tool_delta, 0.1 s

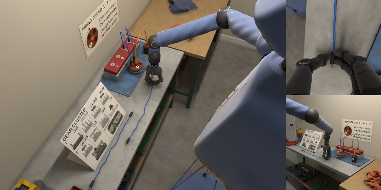R 67 1346 1111, 1 100 0, -96 1 27, 8, tips 0 -18 176, 15 11 178, -15 14 178. Base. Camera 2148, -1 80 60, 100 1 0

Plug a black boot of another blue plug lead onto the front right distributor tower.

R500499502500500500492t500526487i500482491m500480491 B500500500
